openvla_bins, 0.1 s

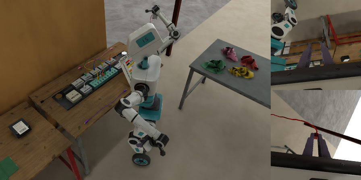R 208 -776 2180, 9 -13 99, 11 -98 -14, 14. L 30 360 1423, -48 28 83, -65 52 -55, 31. Base. Camera 1496, 5 -69 -72

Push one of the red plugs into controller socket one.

128 128 128 128 128 128 0 128 128 128 128 128 128 62 128 128 128
